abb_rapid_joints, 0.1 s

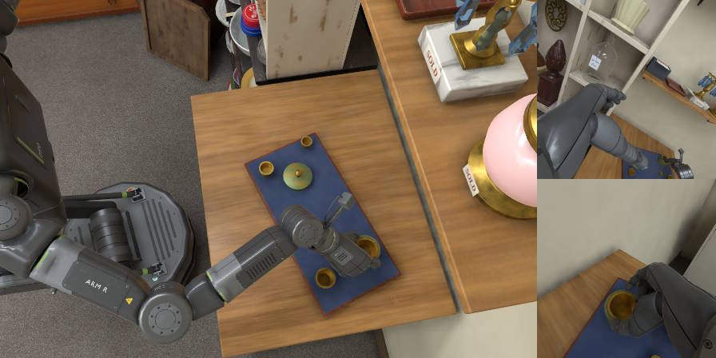R joints 62 45 -54 68 -156 66 -70, 682 -454 81, 56 15 -81, 25 -97 0, 36, tips 15 11 125, 15 82 125, 6 44 74, -10 40 66, -21 39 60. L joints 100 53 -30 124 77 -89 117, 384 155 548, 42 -83 -36, -90 -43 -6, 96, tips 15 12 123, 21 -106 124, 4 -106 125, -13 -107 122, -28 -104 102. Torso joints 297. Camera 389 -572 1041, 14 35 -93, 93 -36 1
T_ROB_R: MoveAbsJ [62.2,45.5,-53.7,68.2,-155.7,65.9,-69.7], vmax, fine, tool0;
T_ROB_R: g_MoveTo 36.3;
T_ROB_R: Set_thumb [15.1,11.3,124.6];
T_ROB_R: Set_index [15.3,81.6,125.4];
T_ROB_R: Set_middle [6.2,43.5,74.0];
T_ROB_R: Set_ring [-9.9,40.2,65.9];
T_ROB_R: Set_little [-21.3,38.7,59.8];
T_ROB_L: MoveAbsJ [100.4,53.0,-30.4,123.8,77.0,-89.2,116.6], vmax, fine, tool0;
T_ROB_L: g_MoveTo 96.0;
T_ROB_L: Set_thumb [15.0,12.0,123.1];
T_ROB_L: Set_index [21.1,-105.6,124.2];
T_ROB_L: Set_middle [4.0,-106.2,125.3];
T_ROB_L: Set_ring [-12.6,-106.9,121.5];
T_ROB_L: Set_little [-28.2,-104.4,102.2];
Set_torso [296.9];

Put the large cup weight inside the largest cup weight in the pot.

T_ROB_R: MoveAbsJ [60.9,49.9,-52.9,75.7,-154.6,70.0,-67.9], vmax, fine, tool0;
T_ROB_R: g_MoveTo 32.0;
T_ROB_R: Set_thumb [15.1,12.9,124.6];
T_ROB_R: Set_index [14.9,80.0,125.4];
T_ROB_R: Set_middle [6.2,43.7,73.7];
T_ROB_R: Set_ring [-10.0,40.3,65.5];
T_ROB_R: Set_little [-21.4,38.6,59.9];
T_ROB_L: MoveAbsJ [100.4,53.0,-30.4,123.9,77.0,-89.3,116.7], vmax, fine, tool0;
